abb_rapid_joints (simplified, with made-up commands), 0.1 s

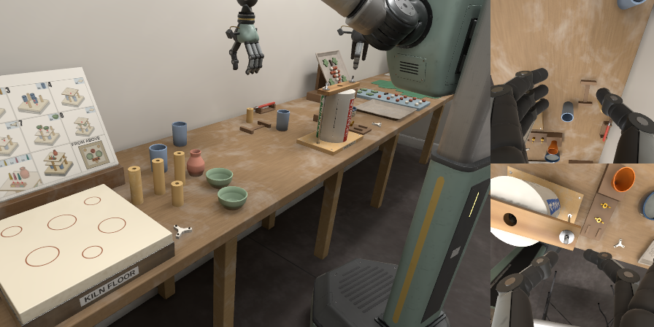R joints 128 29 -111 121 -71 26 -127, 435 -111 306, 0 1 -100, 61 -79 0, 32, tips 0 -28 145, 23 102 129, 0 23 147, -23 102 129. L joints 133 46 -134 95 -77 27 -35, 542 361 303, -1 1 -100, 97 24 -1, 64, tips 0 42 146, 23 -39 147, 0 -40 147, -23 -39 147. Torso joints 756. Base. Camera -524 1062 536, 74 -51 -44, -54 -84 5
T_ROB_R: MoveAbsJ [127.8,29.5,-111.5,121.5,-70.8,26.4,-127.0], v10, fine, tool0;
T_ROB_R: g_MoveTo 32.4;
T_ROB_R: Set_thumb [0.0,-27.5,144.8];
T_ROB_R: Set_index [23.0,102.4,129.2];
T_ROB_R: Set_middle [0.0,22.6,146.5];
T_ROB_R: Set_ring [-23.0,102.3,129.5];
T_ROB_L: MoveAbsJ [132.6,45.8,-133.7,95.3,-77.5,26.8,-34.6], v10, fine, tool0;
T_ROB_L: g_MoveTo 63.7;
T_ROB_L: Set_thumb [0.0,41.8,145.5];
T_ROB_L: Set_index [23.0,-39.3,147.0];
T_ROB_L: Set_middle [0.0,-39.6,146.8];
T_ROB_L: Set_ring [-23.0,-39.4,146.6];
Set_torso [755.7];
Set_base [0.0,0.0,0.0];

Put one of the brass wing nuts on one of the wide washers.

T_ROB_R: MoveAbsJ [127.7,32.2,-113.7,120.7,-71.4,25.5,-132.8], v150, fine, tool0;
T_ROB_R: g_MoveTo 28.6;
T_ROB_R: Set_thumb [0.0,-26.5,144.8];
T_ROB_R: Set_index [23.0,102.3,129.3];
T_ROB_R: Set_middle [0.0,19.6,146.5];
T_ROB_R: Set_ring [-23.0,102.0,129.7];
T_ROB_L: MoveAbsJ [132.4,45.6,-133.7,95.1,-77.4,26.9,-34.7], v10, fine, tool0;
T_ROB_L: g_MoveTo 63.9;
T_ROB_L: Set_thumb [0.0,42.0,145.3];
T_ROB_L: Set_index [23.0,-40.2,147.0];
T_ROB_L: Set_middle [0.0,-40.0,146.9];
T_ROB_L: Set_ring [-23.0,-39.8,146.6];
Set_base [0.0,-0.1,0.0];
